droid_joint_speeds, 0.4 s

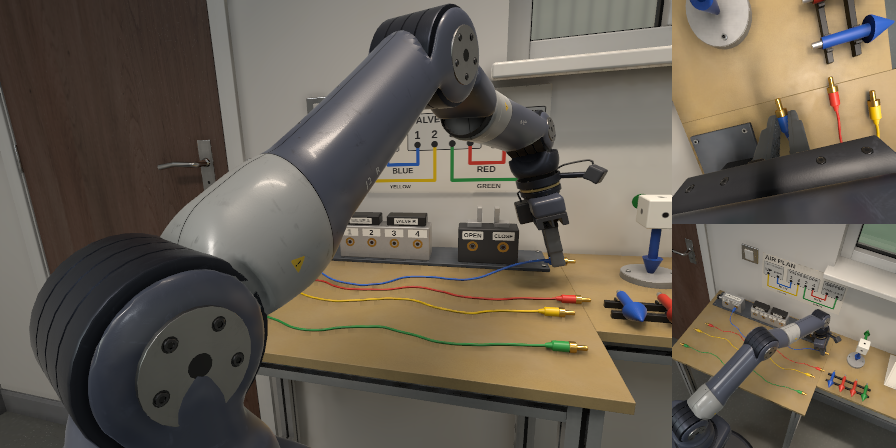R joints 26 66 36 -14 71 67, 643 -337 52, 1 -26 -97, -100 -3 0, 13. Torso joints 438. Camera -122 -190 318, 91 31 -25, 31 -95 -6

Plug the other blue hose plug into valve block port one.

[-0.29, -0.48, 0.71, 0.06, -0.34, -0.47, 1.00, 0.000]
